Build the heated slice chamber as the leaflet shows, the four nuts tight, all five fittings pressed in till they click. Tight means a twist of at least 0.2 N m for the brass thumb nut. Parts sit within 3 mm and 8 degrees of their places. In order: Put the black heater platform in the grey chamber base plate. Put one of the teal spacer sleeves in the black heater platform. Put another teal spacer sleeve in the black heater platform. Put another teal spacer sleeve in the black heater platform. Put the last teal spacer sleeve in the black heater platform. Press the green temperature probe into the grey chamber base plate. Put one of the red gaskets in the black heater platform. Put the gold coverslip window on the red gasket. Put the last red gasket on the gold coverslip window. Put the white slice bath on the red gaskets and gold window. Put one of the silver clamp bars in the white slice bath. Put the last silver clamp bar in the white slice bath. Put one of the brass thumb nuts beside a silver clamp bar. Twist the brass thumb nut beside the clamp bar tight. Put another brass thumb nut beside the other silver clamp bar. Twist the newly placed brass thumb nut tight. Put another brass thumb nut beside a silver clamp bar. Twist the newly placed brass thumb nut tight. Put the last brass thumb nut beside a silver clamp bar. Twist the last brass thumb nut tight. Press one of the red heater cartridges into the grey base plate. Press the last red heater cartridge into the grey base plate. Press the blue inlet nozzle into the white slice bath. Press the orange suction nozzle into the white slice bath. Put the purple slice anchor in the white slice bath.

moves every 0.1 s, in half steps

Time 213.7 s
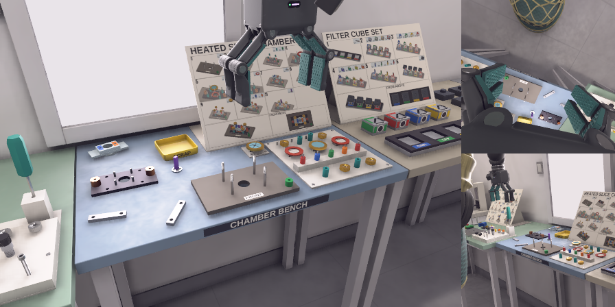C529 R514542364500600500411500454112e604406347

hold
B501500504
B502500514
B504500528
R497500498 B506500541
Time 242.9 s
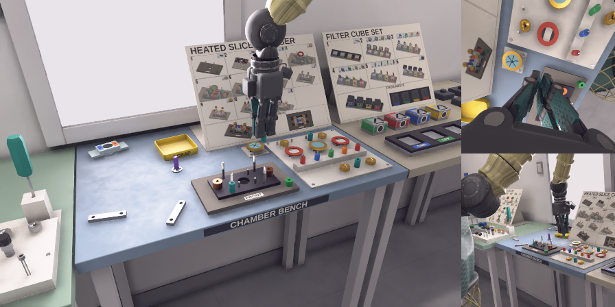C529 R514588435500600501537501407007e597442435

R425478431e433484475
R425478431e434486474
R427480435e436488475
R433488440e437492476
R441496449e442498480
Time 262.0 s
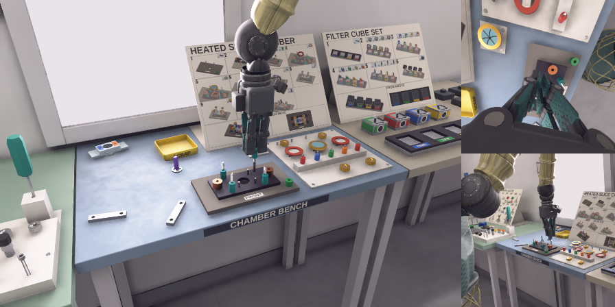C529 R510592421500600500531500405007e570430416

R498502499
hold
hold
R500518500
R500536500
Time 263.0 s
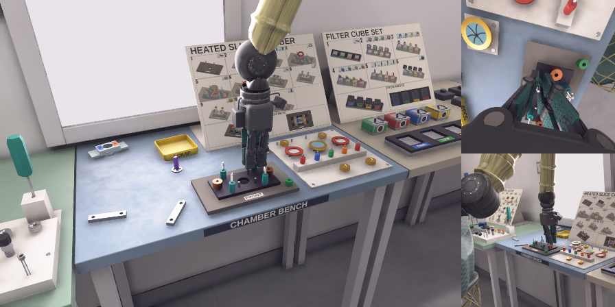C529 R510601421500600500530500405018e562435417

R500500500500500500500
hold
hold
hold
R501476498
R503450500
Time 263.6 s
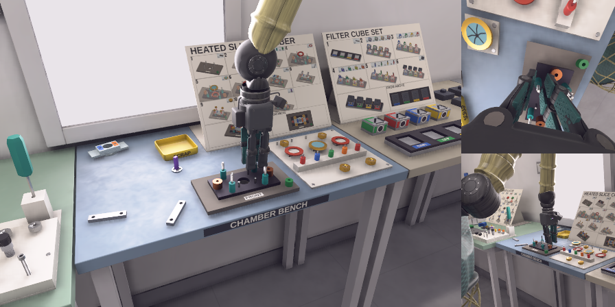C529 R510600421500600500530500405019e564434417

R510430500e573466501
R523428503500498500505e584466503
R550454514e582474503
R575484521498498499500e573486507
R587502525498496499500e568494510
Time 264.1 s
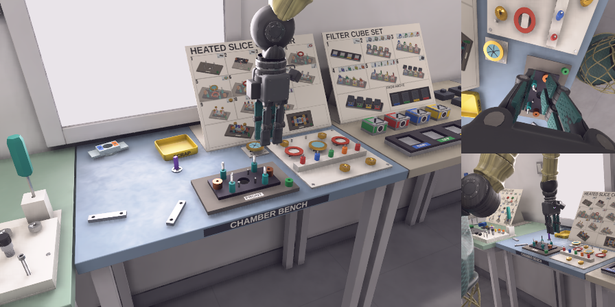C529 R518586423499600500531501405024e584426417

R589508526e564494510
R590510525501496498500e561496510
R590510525501496498500e561498507
R587510525
R587510525500498500500
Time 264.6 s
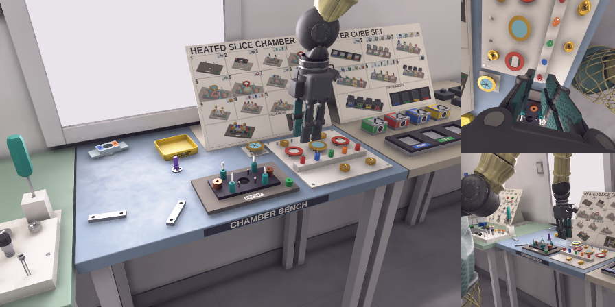C529 R544589431499600500534500406024e602426420

R581514523501496498500
R571522520
R547528514500498497500
R525532507500498497500
R510526503
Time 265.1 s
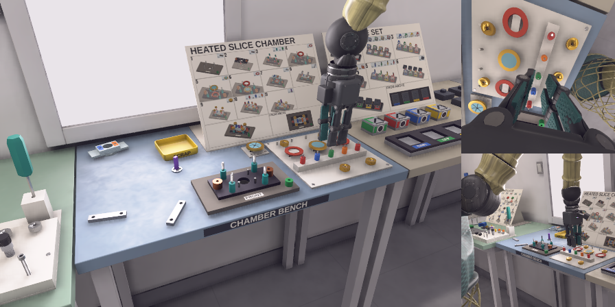C529 R560595436499600499537500407024e609428423

R502516501
R498506499
hold
hold
R498516499502500501500
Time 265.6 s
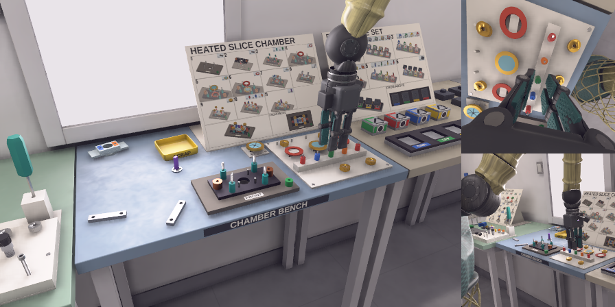C529 R560597436500600500537500407024e606429424

R498530499e456512511
R498532499e459514513
R499522502e471510508
Re483504502
R501500498
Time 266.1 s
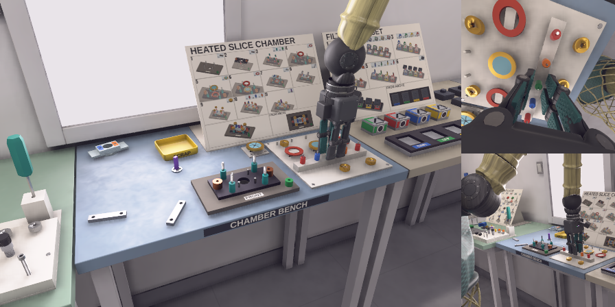C529 R560604436500600500537500407024e597432426

Re500500500
R500500500500500500476
hold
hold
hold
